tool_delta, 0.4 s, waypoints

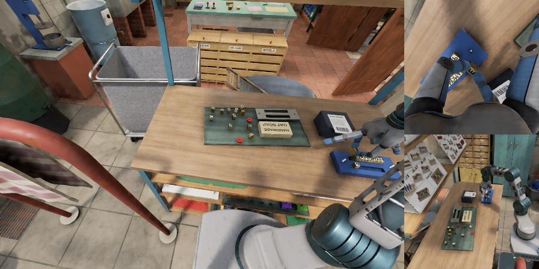R 615 552 353, -1 100 2, 18 -1 98, 14, tips 0 -16 157, 128 0 134, 0 16 158, -127 0 135. Base. Camera 651, 0 79 61, 100 0 0

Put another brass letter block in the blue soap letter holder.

R483500528500498497486t500505497i500500500m500491496r500500500 B500500500
